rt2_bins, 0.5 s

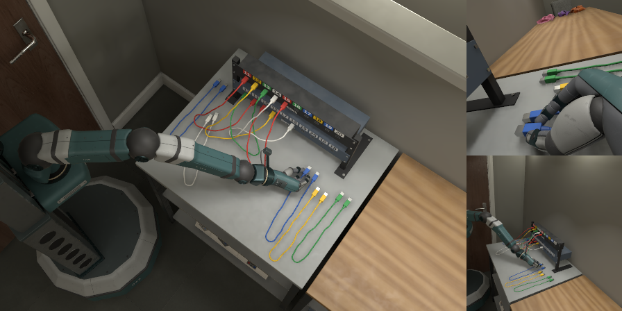R 694 -551 821, 85 -3 -53, -3 -100 1, 1, tips 16 35 124, 16 58 125, 6 44 65. Base. Camera 111 -866 2480, 25 29 -92, 75 -67 -1

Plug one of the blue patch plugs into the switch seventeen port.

0 126 169 189 138 124 133 254 127 120 132 127 134 132 128 129 127 128 128 128
